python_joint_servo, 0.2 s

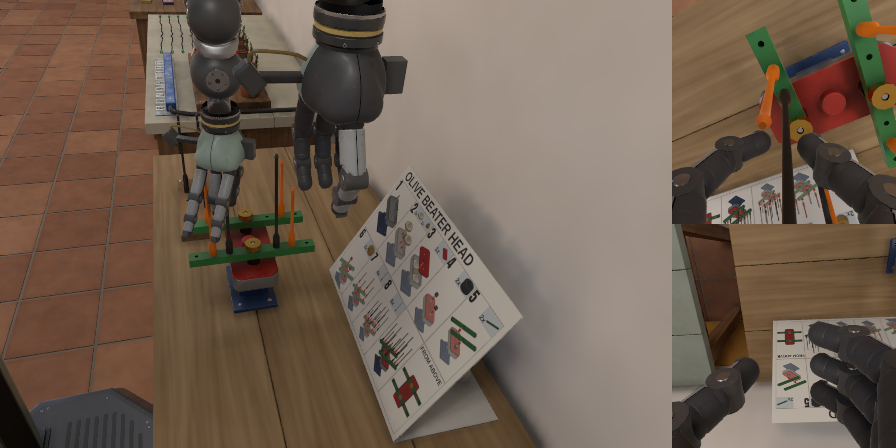R joints 135 52 -134 106 -77 24 46, 503 -356 478, -1 1 -100, 0 100 1, 34, tips 0 -26 145, 23 25 147, 0 26 147, -23 25 147. L joints 93 1 -115 98 -66 -1 66, 424 -40 256, 0 1 -100, 50 87 1, 17, tips 0 18 145, 23 -101 131, 0 -16 146, -23 -100 131. Torso joints 928. Base. Camera 356 -762 746, 29 76 -59, 95 -30 8
right.servo_j([2.349, 0.905, -2.336, 1.843, -1.339, 0.410, 0.807])
right.gripper.move(0.034)
right.move_thumb(0.000, -0.026, 0.145)
right.move_index(0.023, 0.025, 0.147)
right.move_middle(0.000, 0.026, 0.147)
right.move_ring(-0.023, 0.025, 0.147)
left.servo_j([1.617, 0.020, -2.001, 1.709, -1.149, -0.016, 1.153])
left.gripper.move(0.017)
left.move_thumb(0.000, 0.018, 0.145)
left.move_index(0.023, -0.101, 0.131)
left.move_middle(0.000, -0.016, 0.146)
left.move_ring(-0.023, -0.100, 0.131)
torso.move(0.928)
base.move(0.000, 0.000, 0.000)

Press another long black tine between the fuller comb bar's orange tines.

right.servo_j([2.341, 0.898, -2.338, 1.828, -1.335, 0.413, 0.801])
right.move_index(0.023, 0.026, 0.147)
right.move_ring(-0.023, 0.024, 0.147)
left.servo_j([1.588, 0.016, -2.017, 1.680, -1.135, -0.030, 1.132])
left.gripper.move(0.018)
left.move_index(0.023, -0.102, 0.129)
left.move_ring(-0.023, -0.101, 0.130)
